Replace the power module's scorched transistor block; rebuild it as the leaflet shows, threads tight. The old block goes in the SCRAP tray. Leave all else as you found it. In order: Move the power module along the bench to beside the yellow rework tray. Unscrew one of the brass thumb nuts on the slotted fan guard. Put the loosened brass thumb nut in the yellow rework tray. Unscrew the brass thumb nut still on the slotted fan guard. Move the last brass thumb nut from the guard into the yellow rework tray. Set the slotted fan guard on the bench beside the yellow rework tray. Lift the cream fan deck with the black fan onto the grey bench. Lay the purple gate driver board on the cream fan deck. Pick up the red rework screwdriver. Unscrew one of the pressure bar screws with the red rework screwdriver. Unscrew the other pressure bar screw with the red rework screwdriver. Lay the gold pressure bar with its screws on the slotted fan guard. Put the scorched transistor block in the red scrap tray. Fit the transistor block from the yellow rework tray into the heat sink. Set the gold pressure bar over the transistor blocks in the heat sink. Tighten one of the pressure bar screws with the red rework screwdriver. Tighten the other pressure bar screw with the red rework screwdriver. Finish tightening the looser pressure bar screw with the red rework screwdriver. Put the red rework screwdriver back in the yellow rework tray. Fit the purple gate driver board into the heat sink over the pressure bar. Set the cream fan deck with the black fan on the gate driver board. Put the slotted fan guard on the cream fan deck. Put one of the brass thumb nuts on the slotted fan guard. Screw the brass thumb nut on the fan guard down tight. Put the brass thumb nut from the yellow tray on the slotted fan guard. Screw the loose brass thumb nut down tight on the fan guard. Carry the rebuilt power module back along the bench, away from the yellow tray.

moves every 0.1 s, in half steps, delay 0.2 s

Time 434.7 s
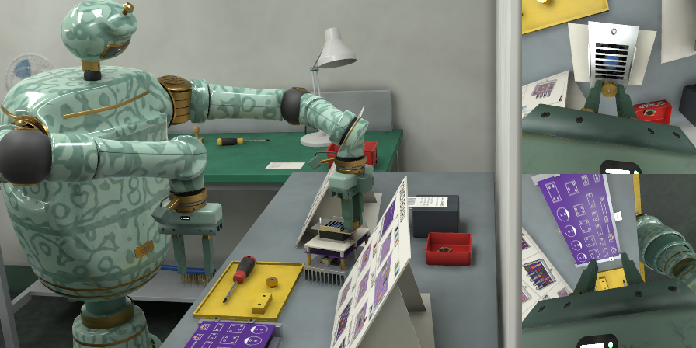C516 R458642594500600500403500526042e402570552 L539653668500600500564500577039e513597737

L498484501
L498458501500498500500
L477446493500484500500
L441454484500460500500
L408472476502440499500
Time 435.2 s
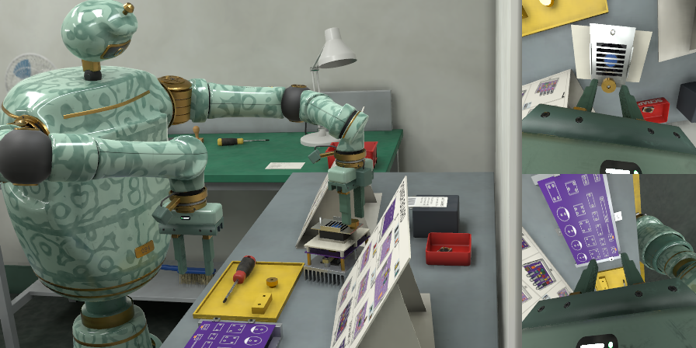C516 R458642594500600500403500526042e402570552 L538648668500600500563500577040e513596737

L388488470502428499500
L378498468500422500500
L376500469501420502500
L381514471501422502500
L390538471500428500500
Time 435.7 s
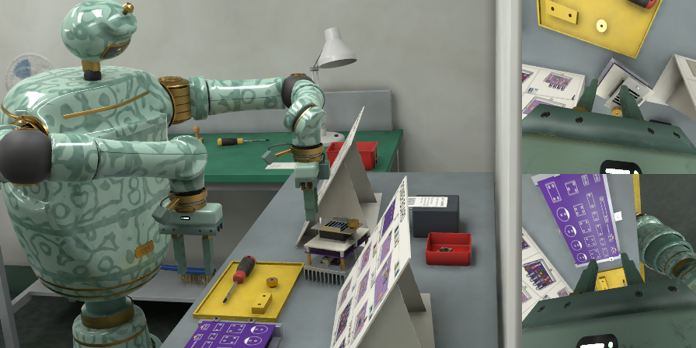C516 R458642594500600500403500526042e402570552 L512643662501600500510500599040e514588735

L414570479500446500500
L450600489501468502500
L479608497
L494600501498496501500
L496576502
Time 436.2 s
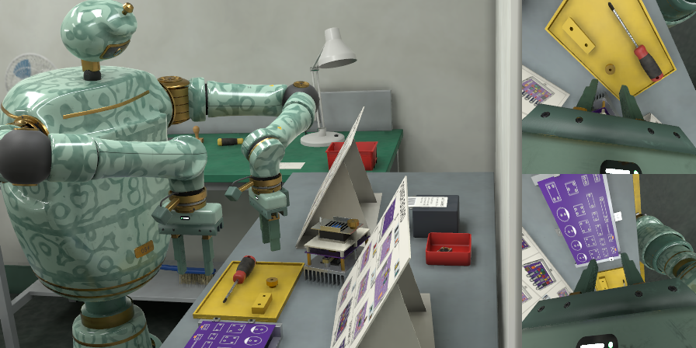C516 R458642594500600500403500526042e402570552 L491660656500600501463499593040e515592724

L498552501
L500528500
L500512500
hold
hold
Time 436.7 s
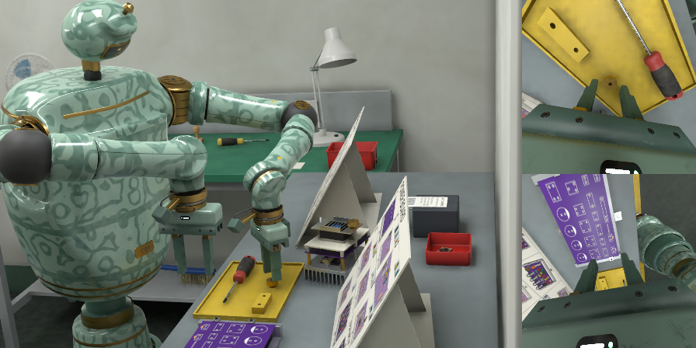C516 R458642594500600500403500526042e402570552 L491675656500600500462500593040e513603723

hold
L499508503
L497520504
L497524504
L498520501
L500512500
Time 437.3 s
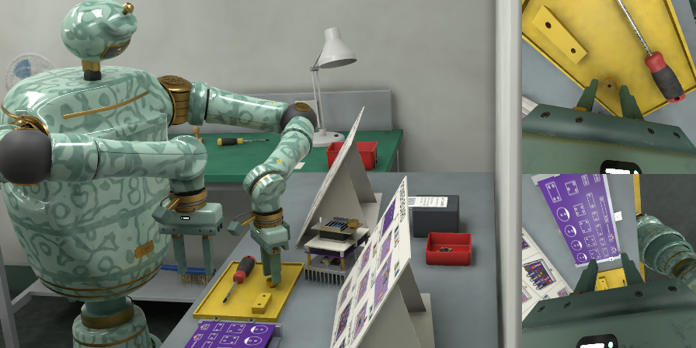C516 R458642594500600500403500526042e402570552 L491677657500600500463500593040e513605724

hold
hold
hold
L498498501500500500460
hold
hold
